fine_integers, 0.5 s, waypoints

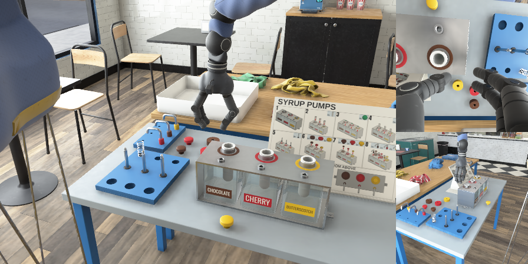R 578 -426 228, 0 5 -100, 14 99 5, 42, tips 0 -33 176, 15 32 178, -15 31 178. Base. Camera -485 -648 727, 87 23 -44, 24 -97 -2
57810,-42594,22835,2207,31314,780,4167,0,-3268,17613,1517,3160,17794,-1517,3139,17778,0,0,0

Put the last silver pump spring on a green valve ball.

63055,-24410,18147,2205,31341,800,4213,0,-3334,17602,1517,3244,17783,-1517,3222,17768,5,6,5
